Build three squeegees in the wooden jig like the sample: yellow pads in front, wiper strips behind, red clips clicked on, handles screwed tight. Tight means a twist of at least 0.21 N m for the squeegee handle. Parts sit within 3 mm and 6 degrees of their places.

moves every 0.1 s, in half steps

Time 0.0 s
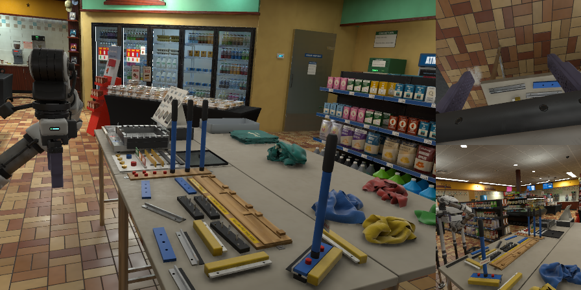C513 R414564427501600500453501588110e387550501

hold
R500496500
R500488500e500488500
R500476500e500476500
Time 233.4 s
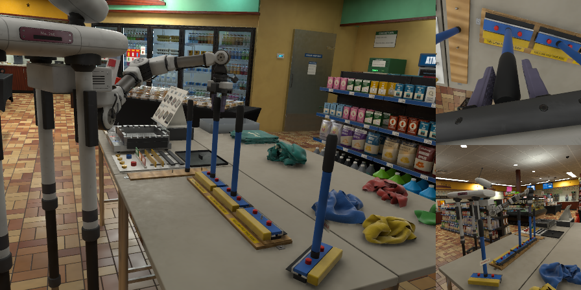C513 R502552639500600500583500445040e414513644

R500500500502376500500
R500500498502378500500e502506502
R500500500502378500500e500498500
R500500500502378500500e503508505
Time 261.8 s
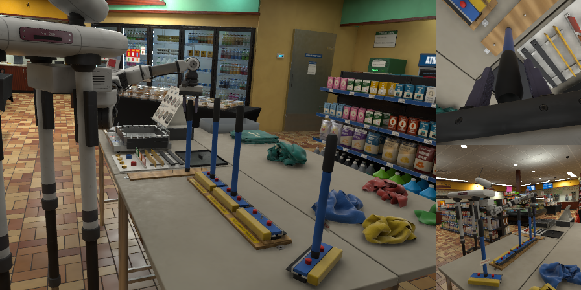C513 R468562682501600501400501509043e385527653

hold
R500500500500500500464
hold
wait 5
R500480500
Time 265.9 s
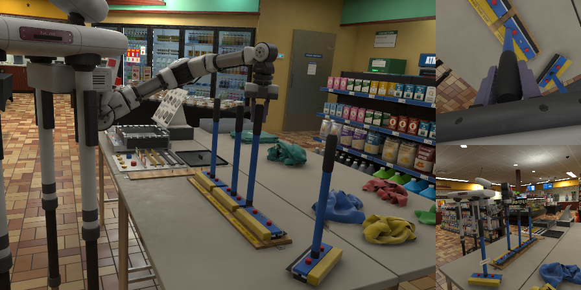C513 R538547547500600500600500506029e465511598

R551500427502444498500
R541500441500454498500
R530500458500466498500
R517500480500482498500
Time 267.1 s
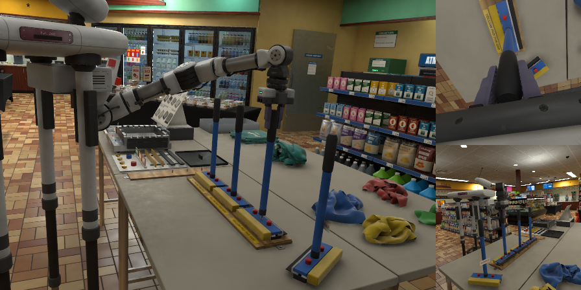C513 R547549534500600501594499535029e472514578

hold
hold
hold
R498502500
R498504500
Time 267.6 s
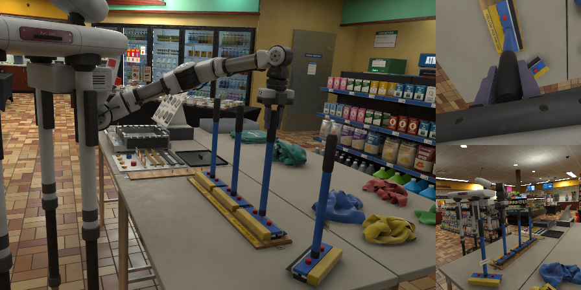C513 R547549534500600501594499535029e472514578

R498508500
R500512498
R500516500
R500514500
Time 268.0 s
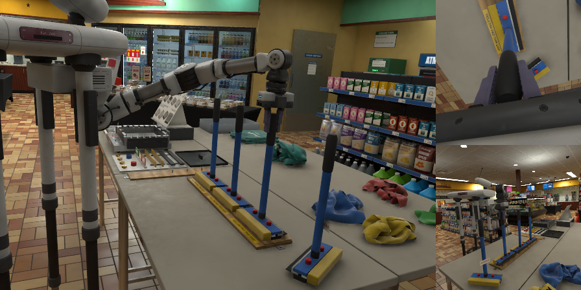C513 R546551534500600501594499535030e472515579

R500508500
R500508498
hold
hold
R502508500498548502500
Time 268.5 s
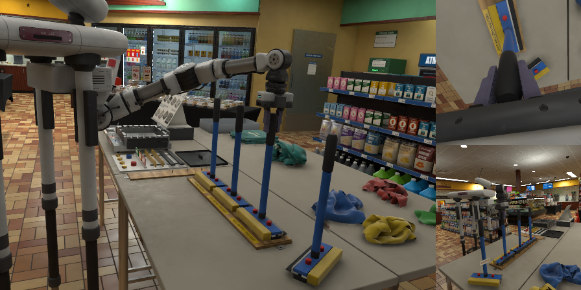C513 R546551534501600501594499533029e472515580

R501508504498596502500
R503508507496622501500
R503508507496626501500
R503506505496626501500
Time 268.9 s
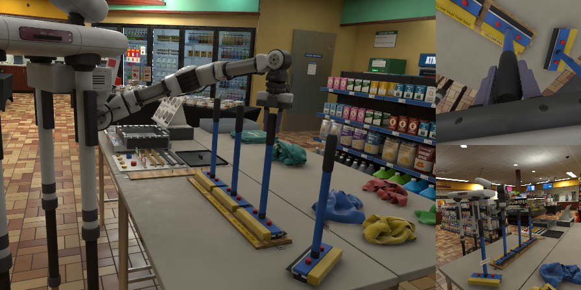C513 R547552536500600499588499453029e473517582

R501506504496626499500
R502506502498626500500
R502506500498626500500
R502506500498626500500
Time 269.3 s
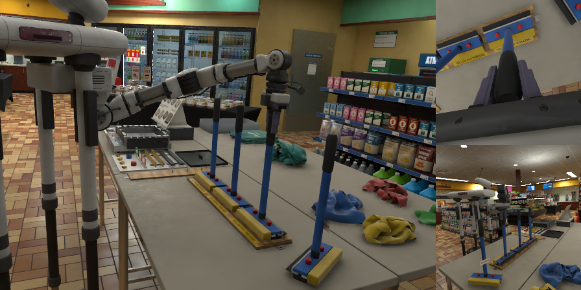C513 R547552536500600499520499402029e474519582

R502506500498626500500
R500506500498624500500
R500506500498624500500
R502506500496626499500
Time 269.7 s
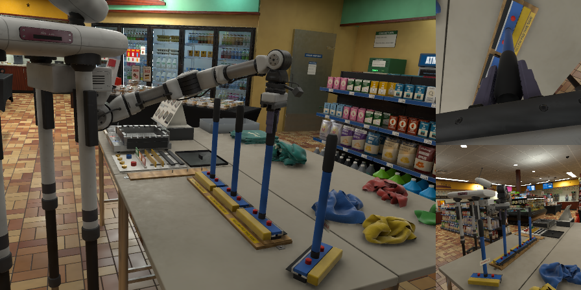C513 R547552536500600499439499421029e474521583

R502506500496626499500
R502506500498626500500
R500506500498626500500
R502506500498624500500
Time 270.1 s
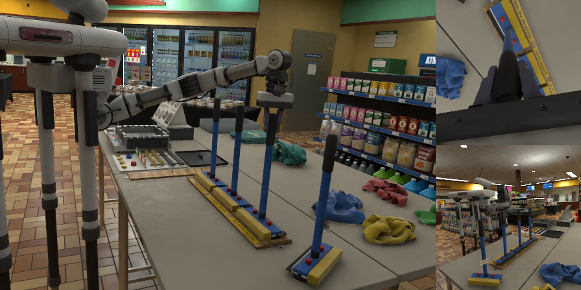C513 R547552536501600499400500497029e475523583

R502506500498624500500
R502506500498626500500
R500506500498626500500
R502506500498626500500
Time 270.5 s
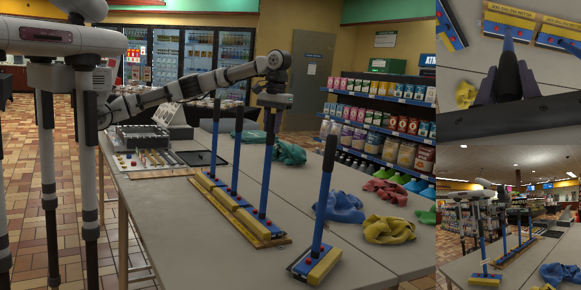C513 R547552536501600499433501574029e475524583

R502506500498626502500
R502506500498624502500
R500506500498616500500
R500506500498578500500
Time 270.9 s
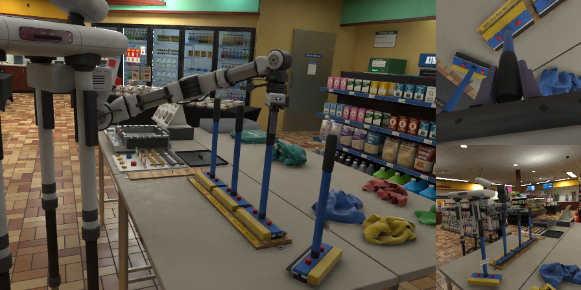C513 R547552536501600499508501600029e476525583

hold
hold
hold
R502506500500502502511
hold
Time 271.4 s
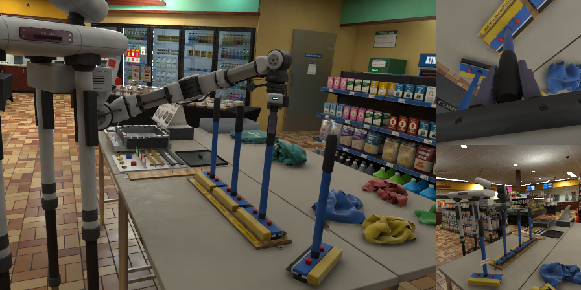C513 R547552536500600499515501599029e476525582

R500506500
hold
hold
hold
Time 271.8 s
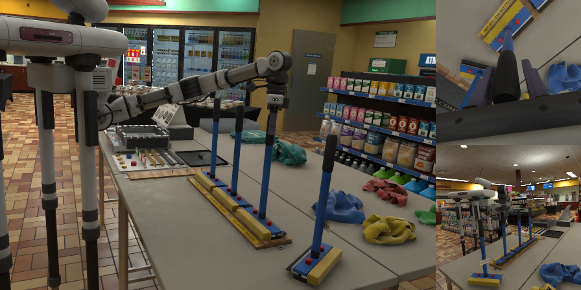C513 R547553536500600499515502599040e476525583

R500498500500474500500
R500496500500428500500
R500494500500392500500
R500496500502378500500
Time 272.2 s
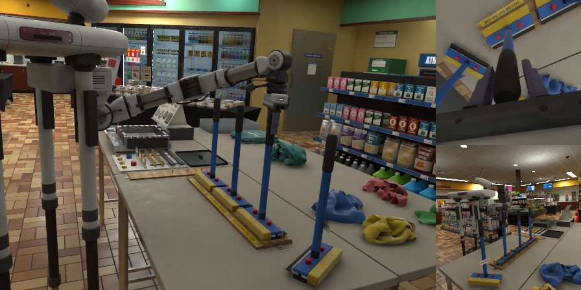C513 R547552536500600498473502596040e476525583

R500500500502376502500
R500500500500376502500
R500500500500376500500
R500500500502376500500
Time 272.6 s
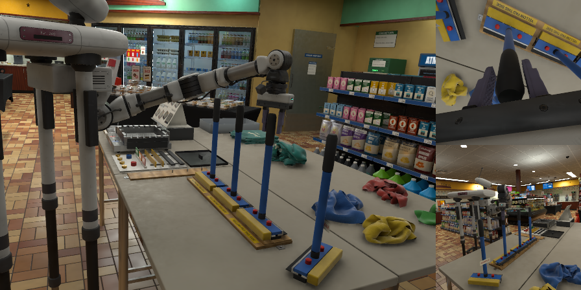C513 R547552536500600498409501542040e475523583

R500500500502376502500
R500500500502376502500
R500500500502378500500
R500500500502378500500
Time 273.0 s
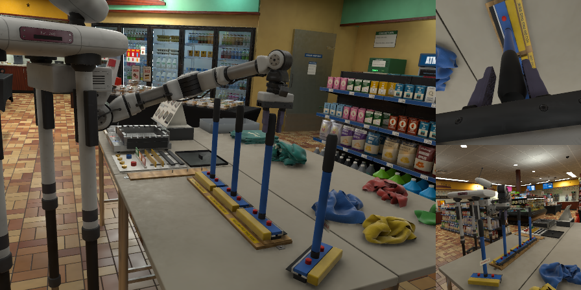C513 R547552536500600498409499458040e475522582

R500500500500376500500
R500500500500376500500
R500500502502376500500
R500500502502376502500
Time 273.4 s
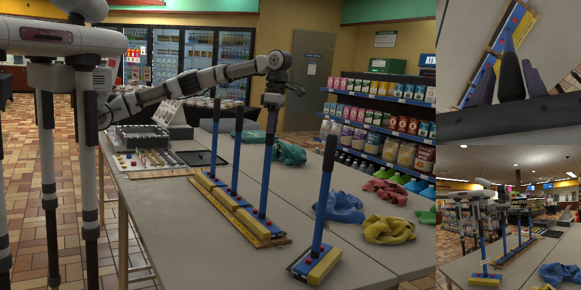C513 R547552536500600498474499403040e474520583

R500500500500376502500
R500500500502378500500
R500500500502378500500
R500500500502376500500
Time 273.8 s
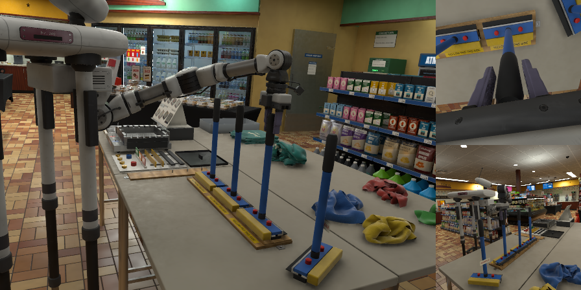C513 R547552536500600498556499417040e473518582

R500500500500376502500e500498498
R500500500500376502500
R500500500502376502500
R500500500502376500500
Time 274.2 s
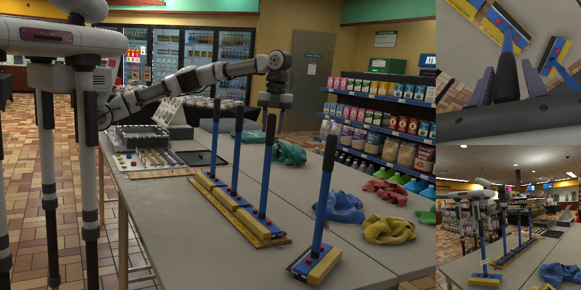C513 R547552536500600498600500490040e473517582

R500498500502402500493
R500500502500448500500
R500500500
hold
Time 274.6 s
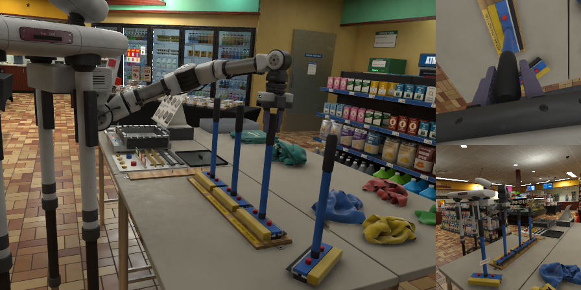C513 R547552536500600498594500534033e472516582

R500500500500502500493
hold
R500500500500500500493
hold
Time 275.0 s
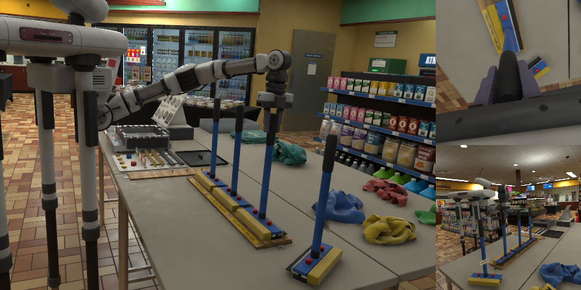C513 R547552536500600498594500534030e472516582

R500500500500526500500
R500500500500572500500
R500500500500610500500
R500500500500622500500
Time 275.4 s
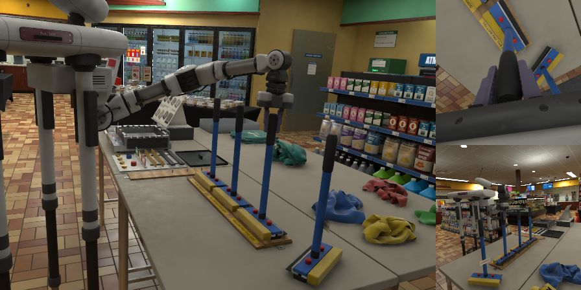C513 R547552536500600498600500492030e473517582

R500500500500624500500
R500500500498624498500
R500500500498624498500
R500500500498624498500
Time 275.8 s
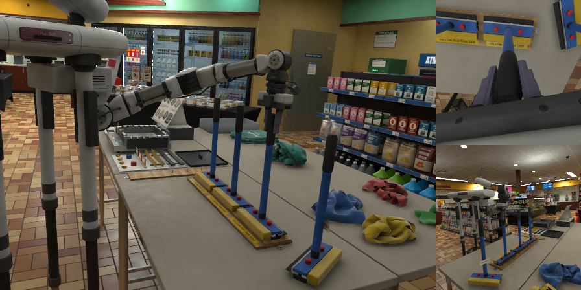C513 R547552536500600498558499419030e474519582

R500500500498626498500
R500500500498626500500
R500500500498624500500
R500500498498624500500
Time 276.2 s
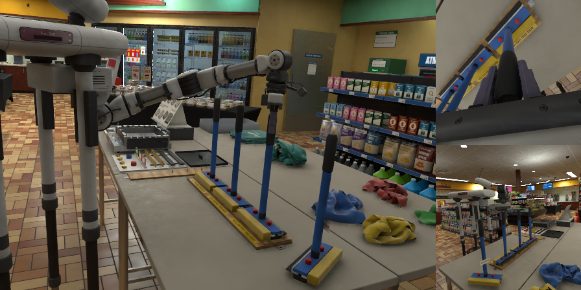C513 R547552536500600499475499403030e474521582

R500500498496624499500
R500500500496624499500
R500500500496626499500
R500500500496626499500
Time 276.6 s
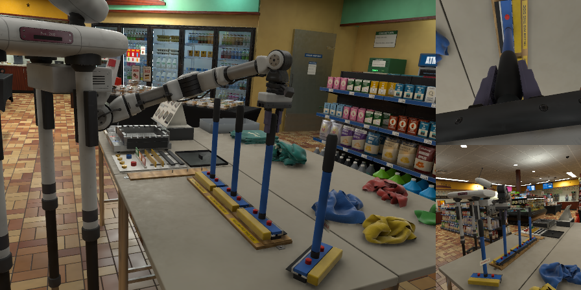C513 R547552536500600499409500457030e475522582

R500500498496624499500
R500500498496624499500
R500500498496624499500
R500500498496626499500
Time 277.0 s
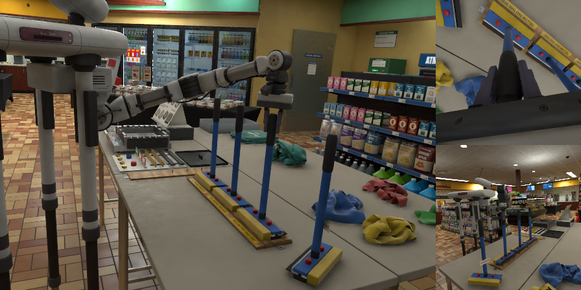C513 R547552536501600499409501542030e475524582

R500500500496624501500
R500500500496624501500
R498500498498624502500
R498500498498626502500
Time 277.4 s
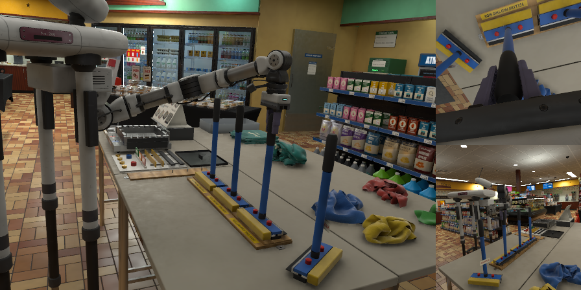C513 R547552536501600499474501597030e476525583

R498500500498600502500
R498500500498552502500
hold
hold
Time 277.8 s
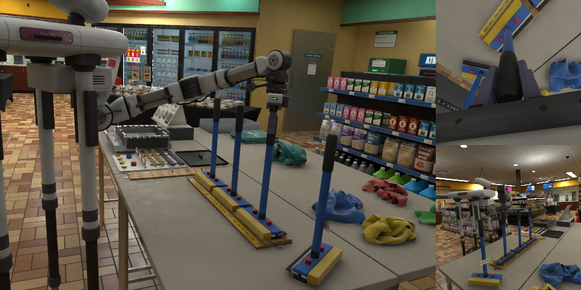C513 R547552536501600498519501598030e476525583

R500500500
R500500500500500502511
hold
hold
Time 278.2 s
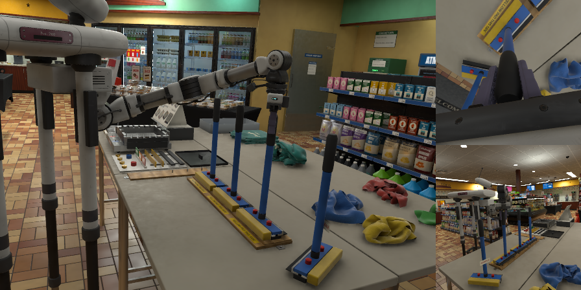C513 R547552536501600499519501598030e476525583

hold
hold
hold
R500500500500474500500
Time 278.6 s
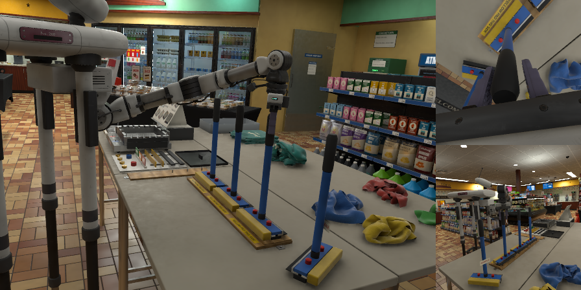C513 R547552536500600498519502598041e476525582

R500500500500428500500
R500500500502390500500
R500500500502378502500
R500500500500376502500
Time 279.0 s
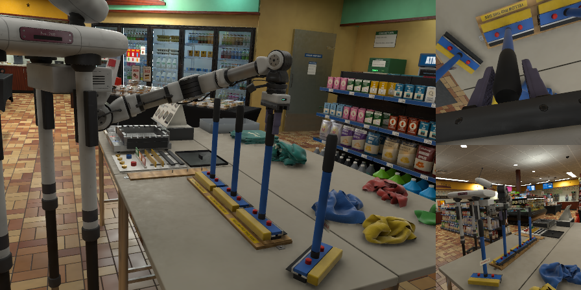C513 R547552536500600499456501590041e476524582

R500500500500376500500
R500500502502374500500
R500500500502374502500
R500498500500376502500
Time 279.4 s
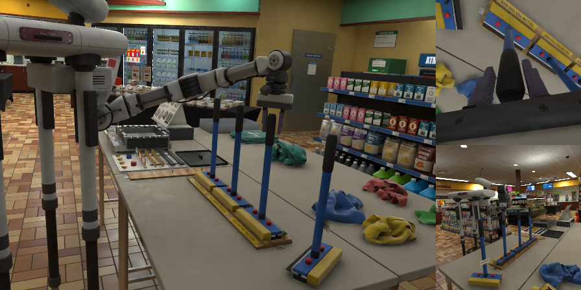C513 R547552536500600498403500523041e475523582

R500500500502376500500
R500500502502376500500
R500500500502376500500
R500500500500376500500
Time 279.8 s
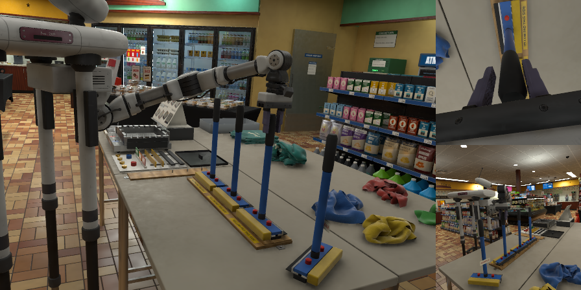C513 R547552536500600498419499441041e475522583

R500500500500376502500
R500500500500376502500
R500500500502374502500
R500500500502374500500
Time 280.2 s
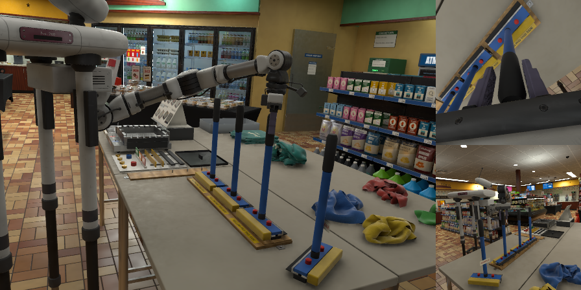C513 R547552536500600498494498400041e474520583

R500500500502376500500
R500500500502376500500
R500498500502376502500
R500500500502376502500
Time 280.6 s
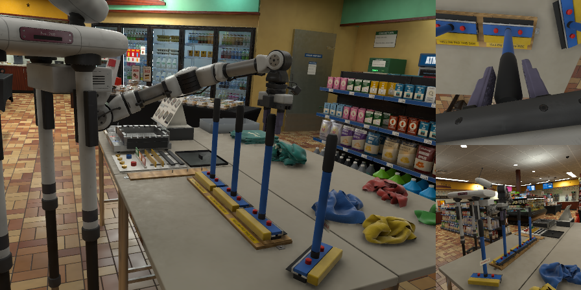C513 R547552536500600498573499431041e473518582

R500500500502376502500
R500500500502376500500
R500498500502374500500
R500500500500400500493e500498502
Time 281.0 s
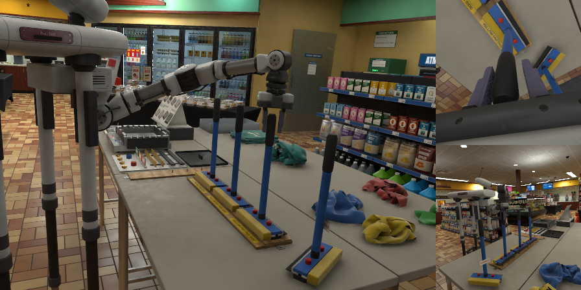C513 R547552536500600499599500512041e472516582

R500500500500448500500
hold
R500500500500500500493
hold
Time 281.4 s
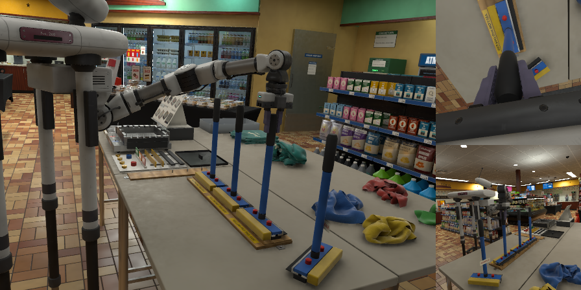C513 R547552536500600498594500534029e472516582

R500500500500500500493
hold
hold
R500500500500526500500
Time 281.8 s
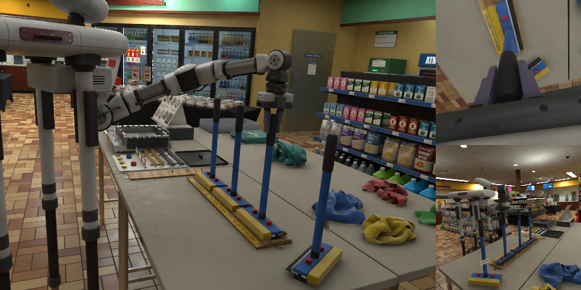C513 R547552536500600498594500533029e472516582

R500500500498572500500
R500500500498610500500
R500500500498624500500
R500500500498624500500
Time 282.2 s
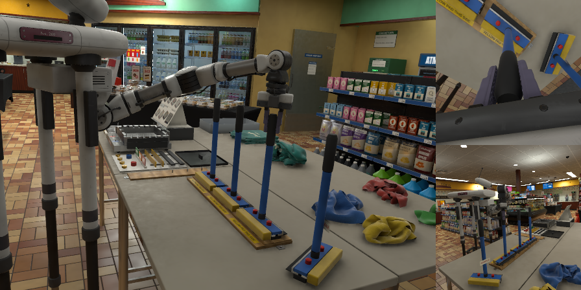C513 R547552536500600498592499460029e473518582

R500500500498624500500
R500500500498624500500
R500500500498624498500
R498500500498624498500
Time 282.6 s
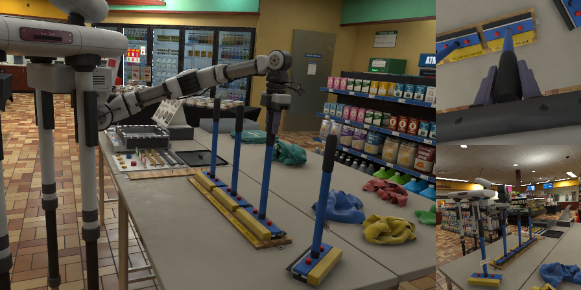C513 R547552536500600498529499404029e474520582

R500500500498624498500
R500500500498626500500
R502500500498626500500
R500500500498624500500
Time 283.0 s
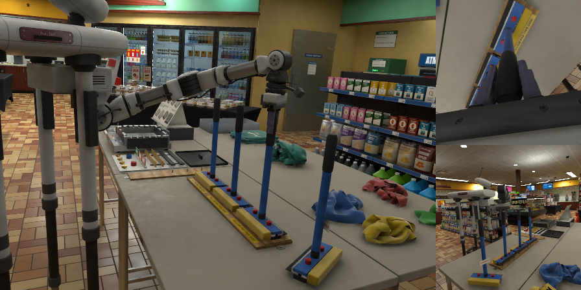C513 R547552536500600499445499417029e475522582

R500500500498624500500
R500500500498624500500
R500500500496624499500
R500502498496624499500
